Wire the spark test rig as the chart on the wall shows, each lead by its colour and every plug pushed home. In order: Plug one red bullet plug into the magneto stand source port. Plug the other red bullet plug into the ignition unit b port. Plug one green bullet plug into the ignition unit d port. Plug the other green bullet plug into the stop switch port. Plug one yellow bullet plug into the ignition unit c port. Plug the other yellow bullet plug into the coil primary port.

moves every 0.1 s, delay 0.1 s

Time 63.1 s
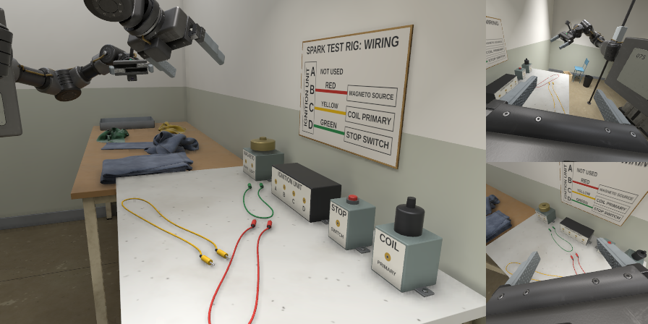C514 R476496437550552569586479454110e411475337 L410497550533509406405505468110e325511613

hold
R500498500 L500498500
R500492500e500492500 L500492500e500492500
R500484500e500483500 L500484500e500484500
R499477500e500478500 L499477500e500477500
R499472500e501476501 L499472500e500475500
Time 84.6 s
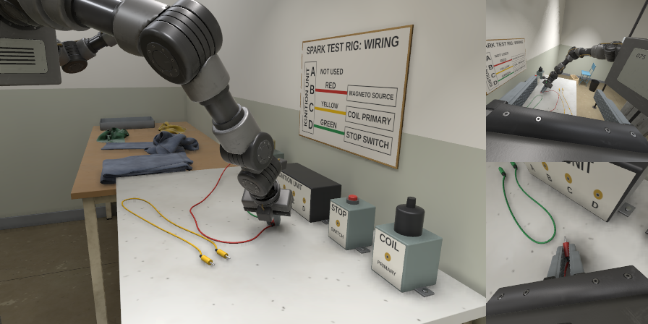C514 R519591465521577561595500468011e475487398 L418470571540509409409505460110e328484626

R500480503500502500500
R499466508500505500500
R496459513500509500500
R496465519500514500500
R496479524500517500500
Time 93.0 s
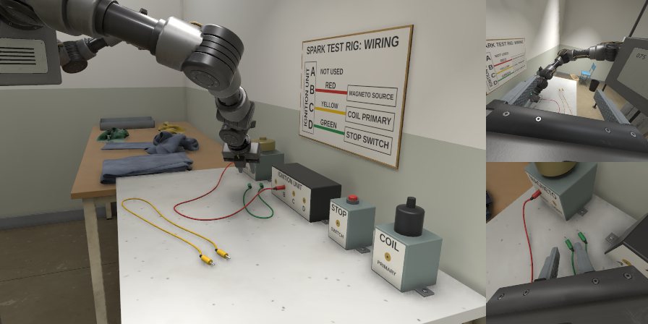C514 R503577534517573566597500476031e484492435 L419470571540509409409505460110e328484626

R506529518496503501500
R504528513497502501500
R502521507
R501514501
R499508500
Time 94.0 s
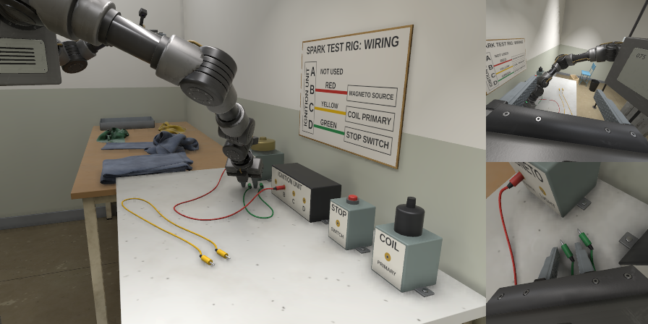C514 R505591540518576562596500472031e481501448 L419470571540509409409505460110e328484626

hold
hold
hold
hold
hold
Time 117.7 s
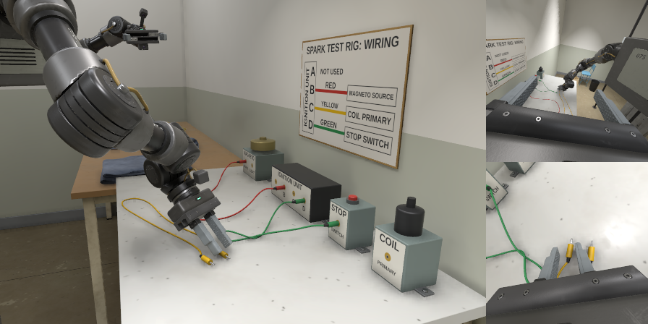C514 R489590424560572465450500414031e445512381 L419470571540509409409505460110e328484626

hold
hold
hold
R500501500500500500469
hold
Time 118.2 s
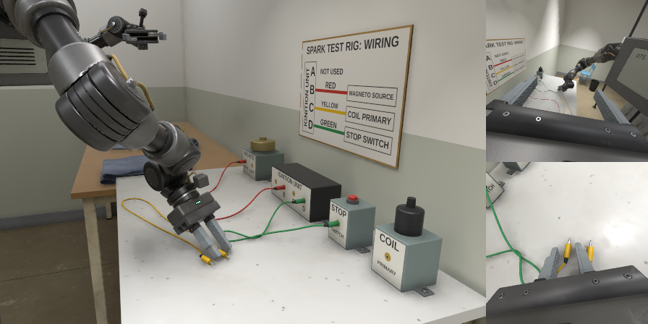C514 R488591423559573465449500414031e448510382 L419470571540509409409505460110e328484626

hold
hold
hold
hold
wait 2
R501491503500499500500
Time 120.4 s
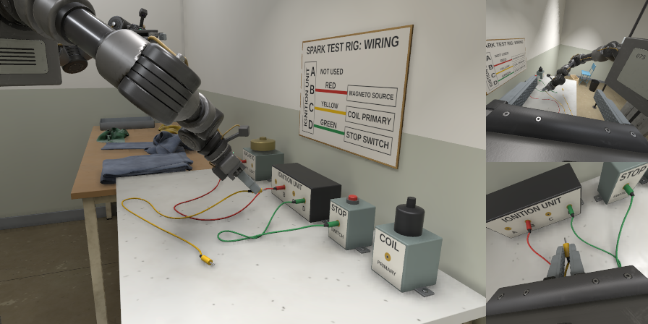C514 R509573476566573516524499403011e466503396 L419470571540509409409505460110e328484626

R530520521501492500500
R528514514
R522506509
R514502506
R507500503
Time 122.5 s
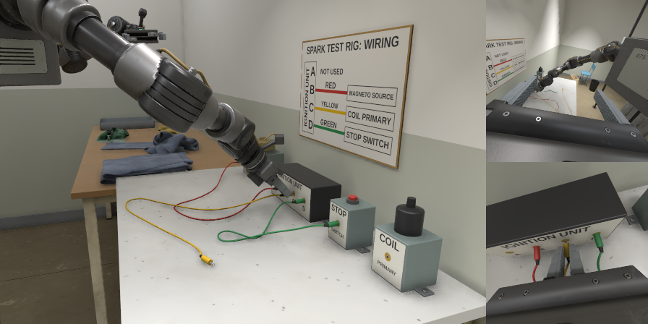C514 R530580487564573522533500406011e470508409 L419470571540509409409505460110e328484626

hold
R505500502
R508500503
R510500503
R511500504
hold
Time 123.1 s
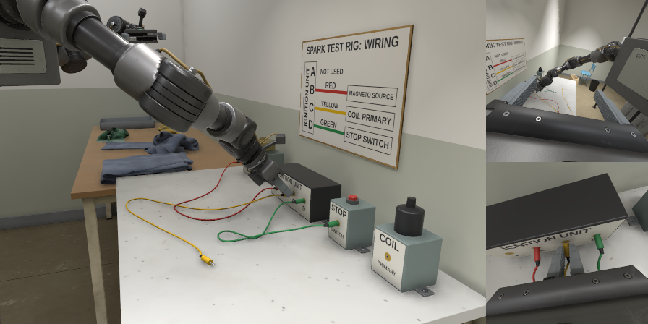C514 R531580487564574522533500406011e470509410 L418470570540509409409505460110e328484626

hold
hold
hold
R502500501
R498500499
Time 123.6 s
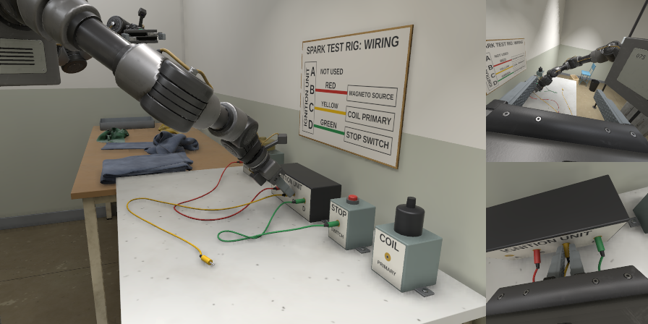C514 R532580488564574522533500406011e470509411 L418470570540509409409505460110e328484626

R497500499
hold
hold
R498500500499500500520
hold
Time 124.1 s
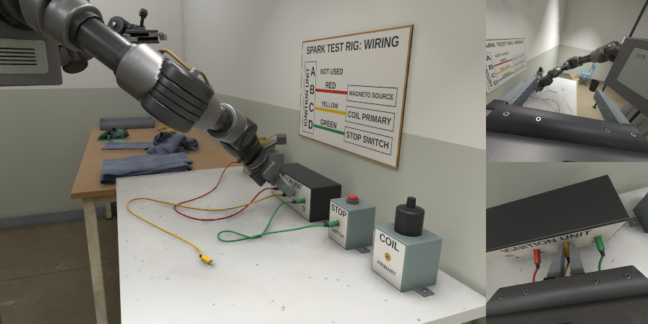C514 R532580488565573523533500405011e470508410 L419470571540509409409505460110e328484626

hold
hold
R498498499
R495491498
R489483495
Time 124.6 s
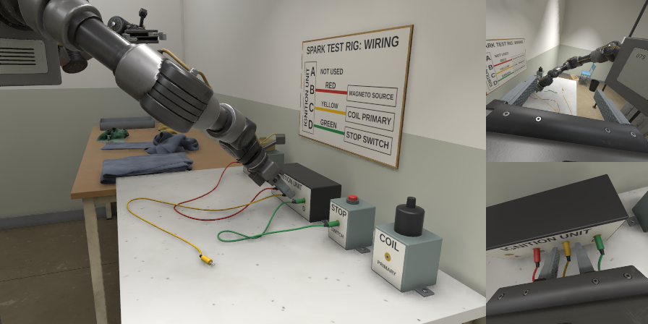C514 R531580487565573522533499405031e470508410 L419470571540509409409505460110e328484626

R479478487501503499500
R470478478502507499500
R464487468502512498500
R462497461503516498500
R461503456503518499500
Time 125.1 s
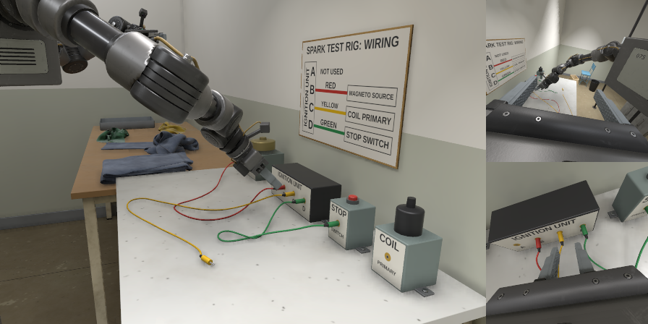C514 R520571479568571518524501403031e468503400 L419470571540509409409505460110e328484626

R462503454503519500500
R462502454502518501500
R462502454501518502500e475506475
R464502456500517503500e461520472
R467503457500517503500e454524472
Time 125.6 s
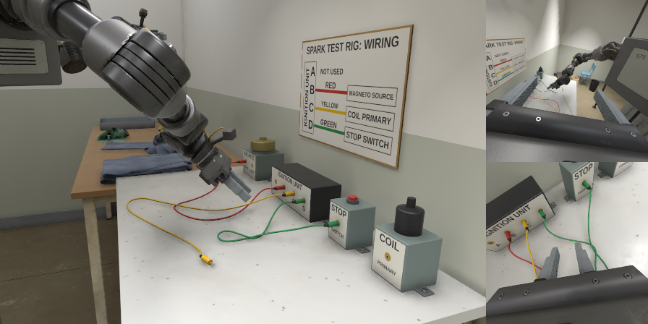C514 R500572457570571499494505400031e461500387 L419470571540509409408505460110e328484626

R467503455499517503500e455516472
R465505452499518503500e461509475
R464507452498519503500e468502478
R465507453497519503500
R470507462498516503500
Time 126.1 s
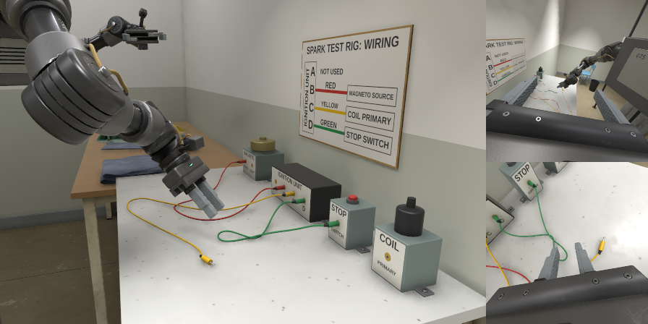C514 R483574434563575479465504406031e441506373 L419470571540509409409505460110e328484626

R480505473498511502500
R488504484499507501500
R493502491499504500500
R496501495
hold
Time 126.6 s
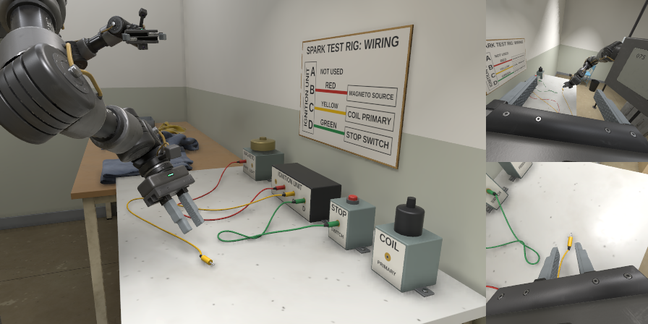C514 R473576421556576467448500414031e434504368 L419470571540509409409505460110e328484626

R499501499500501501500
hold
hold
R500499500
hold
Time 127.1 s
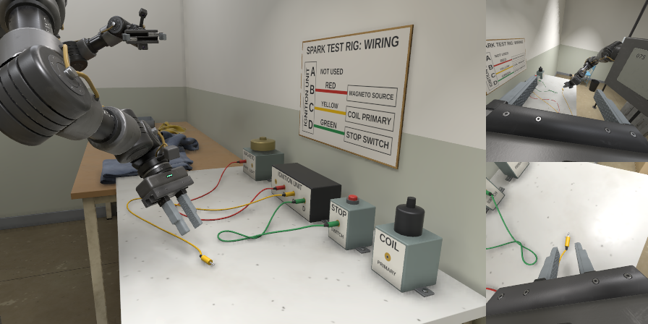C514 R473576421555577466448500415031e432505368 L419470571540509409409505460110e328484626

hold
R501501499
R505506497500499500500
R510514495500498500500
R516523493500498500500
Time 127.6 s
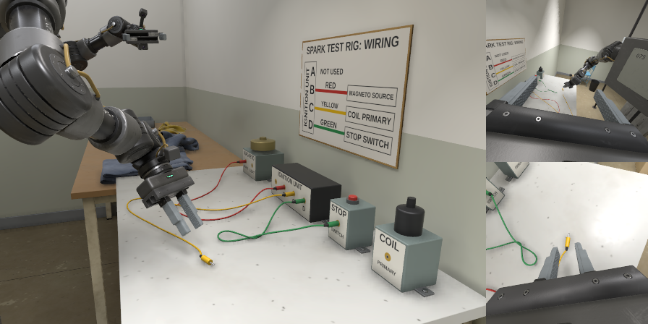C514 R474577421555577466448500415031e433505368 L419470571540509409409505460110e328484626

R518529492500498500500
R514528494
R508522496500499500500
R502514498
R500508499
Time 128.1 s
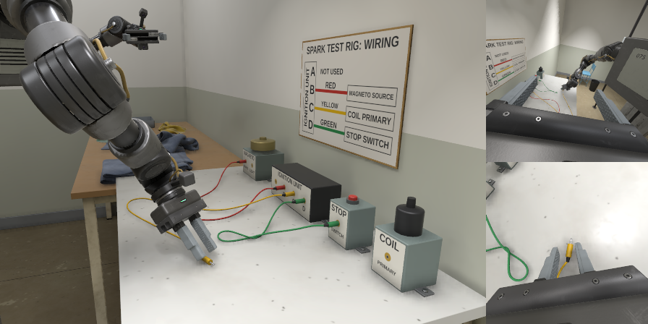C514 R481590418556576468450500413031e444502373 L419470571540509409409505460110e328484626

hold
hold
R499501500500500500469
hold
hold
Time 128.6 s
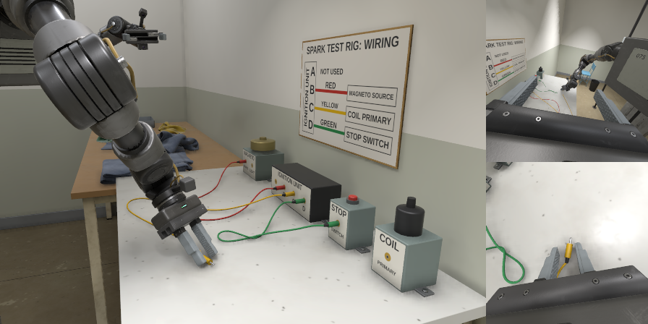C514 R481591417556576468450500413031e447501374 L419470571540509409409505460110e328484626

hold
hold
hold
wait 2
R501491499500499501500
R503480498501498501500
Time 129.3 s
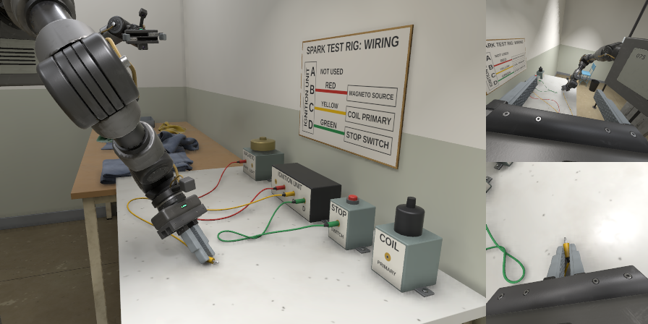C514 R481591417556576468450500413011e447501375 L419470571540509409409505460110e328484626

R510471495501496500500
R516467494500494499500
R528468490499491499500e445515483
R540475484499486499500
R551482479500482499500e490487489
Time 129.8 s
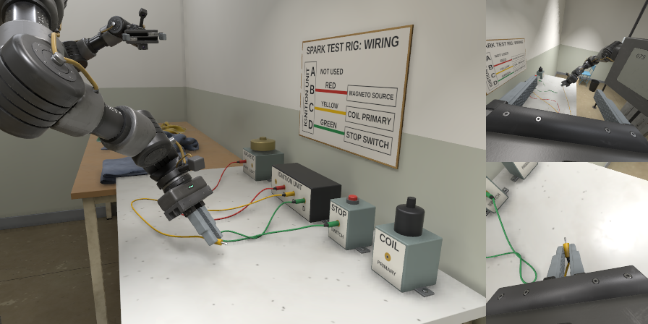C514 R489578414558577474460499408011e422506364 L419470571540509409409505460110e328484626

R558485480500479499500e518468489
R554493479500480500500
R553493479500480500500
R551495478500480500500e511489500
R548497478500480500500e511497504
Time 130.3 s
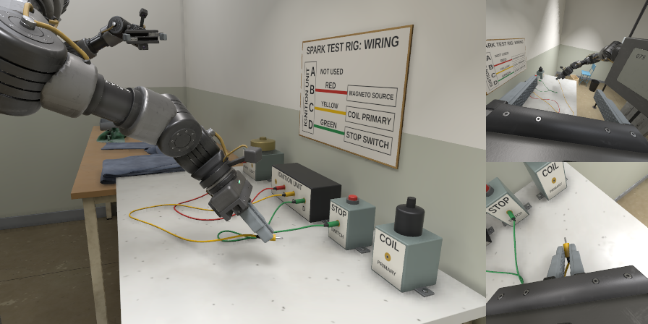C514 R514573404564577494491500400011e430493361 L419470571540509409409505460110e328484626

R546501478500480499500e519494507
R547503479500480499500e530489511
R546508483500482500500e534493517
R541515492500487500500e535506524
R535519501500492500500e533514529
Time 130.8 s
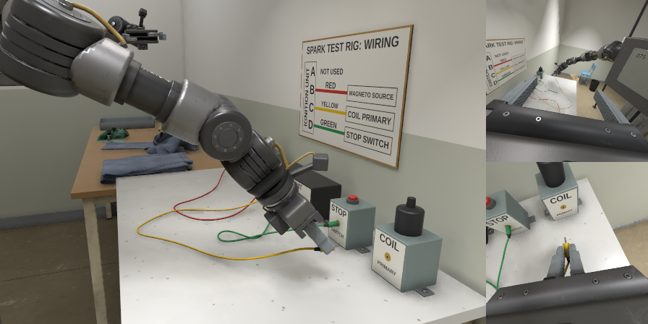C514 R538574394562577516525500403011e442490366 L419470571540509409409505460110e328484626

R531516506500496500500
R526509508500498500500
R518505508
R510502506
R505501503
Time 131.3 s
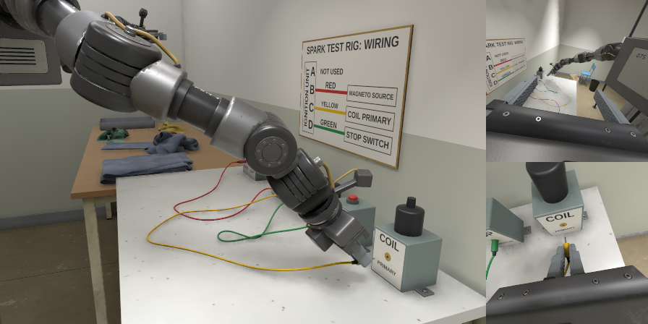C514 R553580396561576522534500406011e455497379 L419470571540509409409505460110e328484626

R503500501
R502500501
hold
hold
hold
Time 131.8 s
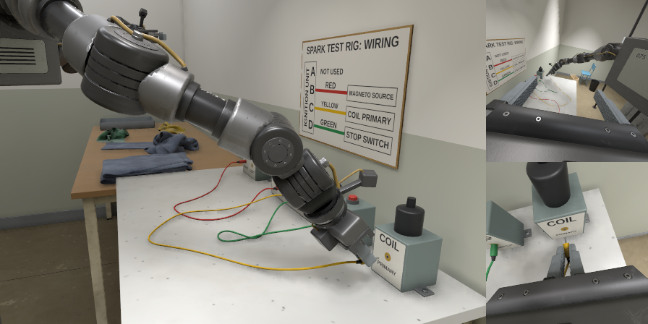C514 R555580397561577521533500406011e457498381 L419470571540509409409505460110e328484626

R501499500
R506500501
R511500502
R512500503
R510500503
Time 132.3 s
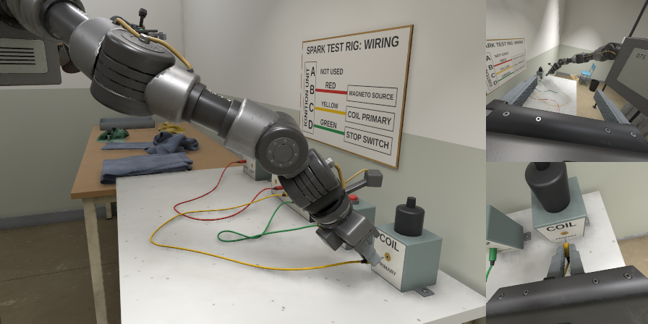C514 R558580397561576521533500406011e459498384 L419470571540509409409505460110e328484626

R508500503
R507500502
R507500502
hold
hold
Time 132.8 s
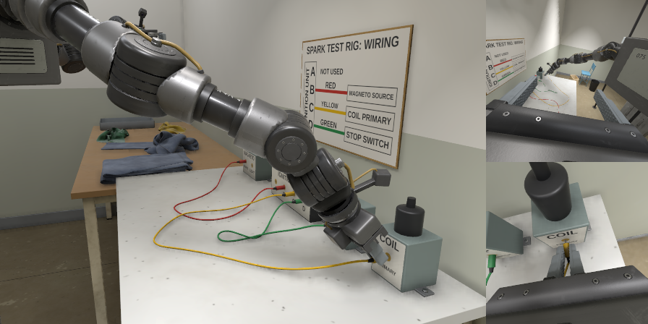C514 R561580398560577521534500406011e463499389 L418470571540509409409505460110e328484626

hold
hold
R505500501
R508500503
R510500503
R511500504
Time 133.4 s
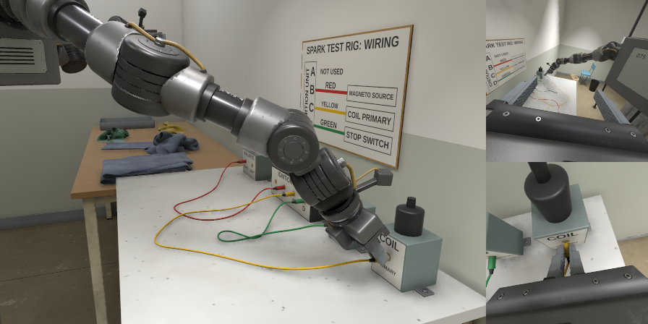C514 R561580399560577521534500406011e464499391 L418470571540509409409505460110e328484626

hold
hold
hold
R502500500
R499500499
R498500499
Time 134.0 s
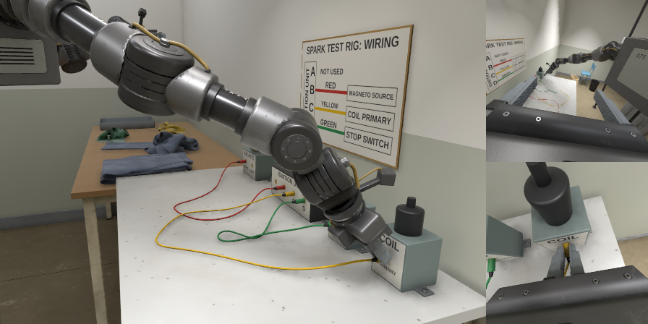C514 R562581399560577521534500406011e464500391 L418470571540509409409505460110e328484626

hold
hold
R499499501500500500520
hold
R499499500
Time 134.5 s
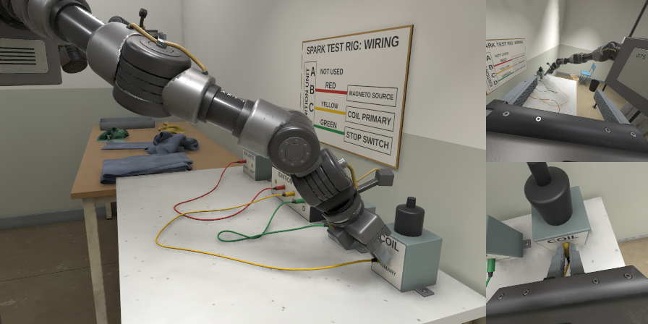C514 R562581399561577521533500406022e464500390 L419470571540509409409505460110e328484626

hold
R499499499
R495492498
R489483496
R482476493
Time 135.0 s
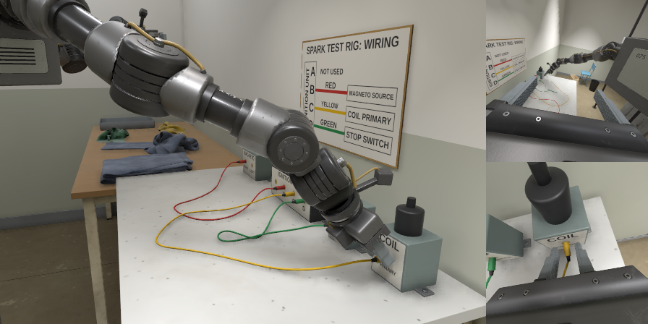C514 R561580399561576521533500406031e463499388 L419470571540509409409505460110e328484626

R476474492e479475464
R473474493e475478466
R470477492e469488469
R468479490e465500473
R469482488e463505477
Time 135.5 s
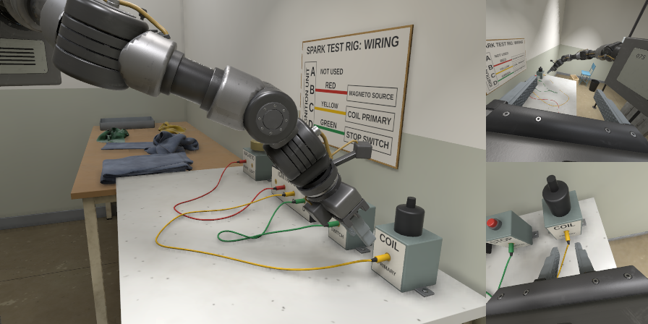C514 R550567395561576521533499406031e451488371 L419470571540509409409505460110e328484626

R472484489e470504482
R481489492
R491495496
hold
hold
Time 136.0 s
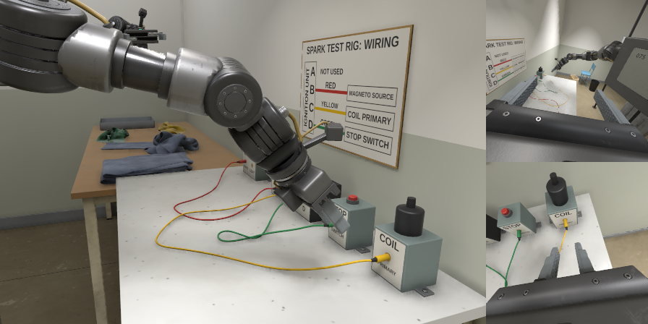C514 R538560391561576521533499406031e438489363 L418470571540509409409505460110e328484626

R500501500
hold
hold
hold
hold
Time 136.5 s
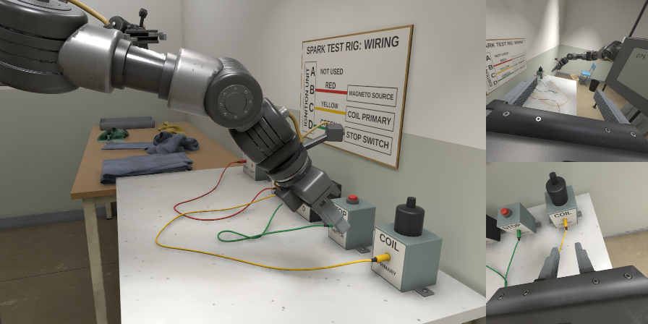C514 R538560390561576521533500406031e438489363 L419470571540509409409505460110e328484626

hold
hold
hold
hold
hold
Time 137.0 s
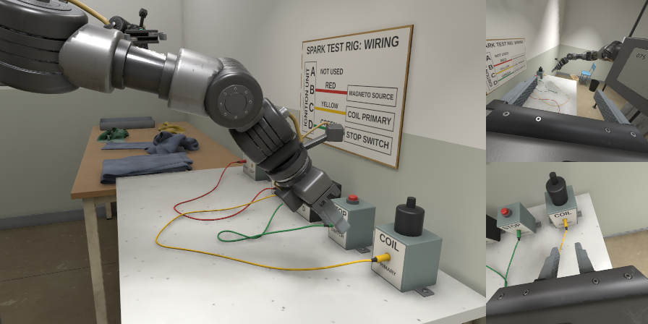C514 R538560391561576521533500406031e438489363 L419470571540509409409505460110e328484626

hold
hold
hold
hold
hold
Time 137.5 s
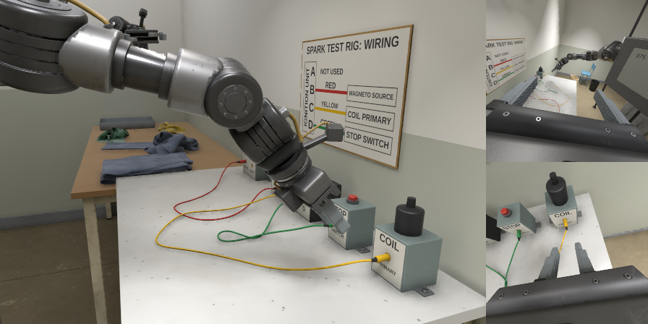C514 R538560391561576521533500406031e438489363 L419470571540509409409505460110e328484626

done
